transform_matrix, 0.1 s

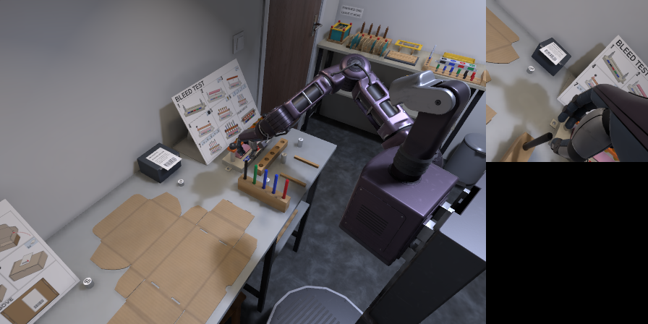R 494 64 174, 0 0 -100, 96 27 0, 20, tips 13 23 104, 20 56 105, 5 55 105, -9 34 55, -18 33 50. Base. Camera -58 574 843, 54 -49 -69, -65 -76 3
matrix: -0.271 0.963 0.003 0.494 0.963 0.271 0.001 0.064 0.000 0.003 -1.000 0.174; gripper: 0.020; thumb: 0.013 0.023 0.104; index: 0.020 0.056 0.105; middle: 0.005 0.055 0.105; ring: -0.009 0.034 0.055; little: -0.018 0.033 0.050
base: 0.000 0.000 0.000

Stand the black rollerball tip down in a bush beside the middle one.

matrix: -0.274 0.962 0.002 0.493 0.962 0.274 -0.001 0.066 -0.002 0.002 -1.000 0.175; gripper: 0.021; index: 0.020 0.055 0.105; middle: 0.005 0.056 0.105
